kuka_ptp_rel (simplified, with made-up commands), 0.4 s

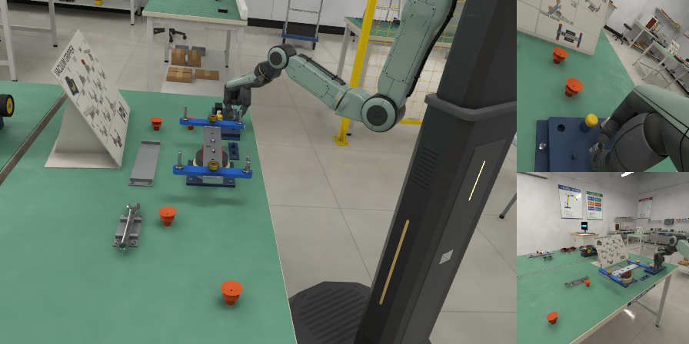R joints -22 0 108 1 -68 -1, 546 211 858, 4 2 -100, 92 39 5, 0, tips 20 43 148, 22 70 150, 8 52 80, -13 49 71. Torso joints 703. Base. Camera -626 1004 1432, 69 -54 -48, -56 -82 11

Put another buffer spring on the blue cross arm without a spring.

PTP_REL {A1 -2.43, A2 -0.91, A3 9.42, A4 2.43, A5 -8.48, A6 -3.40}
SET_middle({middle_x 0.0, middle_y 0.6, middle_z -1.0})
SET_ring({ring_x 0.0, ring_y 0.5, ring_z -1.0})
